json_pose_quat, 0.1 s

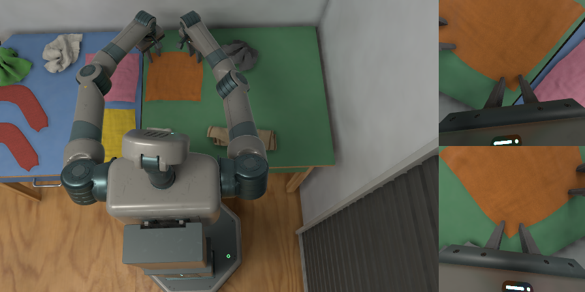R 773 -68 834, 2 -2 -100, 73 68 0, 40. L 780 121 834, 2 2 -100, -68 73 0, 38. Base. Camera -215 -135 2357, 34 -2 -94, -3 -100 1
{"right": {"position": [0.773, -0.068, 0.834], "rotation": [0.013, 0.397, 0.918, -0.005], "gripper": 0.040}, "left": {"position": [0.780, 0.121, 0.834], "rotation": [0.014, -0.365, 0.931, 0.003], "gripper": 0.038}, "base": [0.000, 0.000, 0.000]}

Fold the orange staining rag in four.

{"right": {"position": [0.773, -0.068, 0.830], "rotation": [0.013, 0.397, 0.918, -0.006]}, "left": {"position": [0.779, 0.121, 0.830], "rotation": [0.013, -0.365, 0.931, 0.003]}}
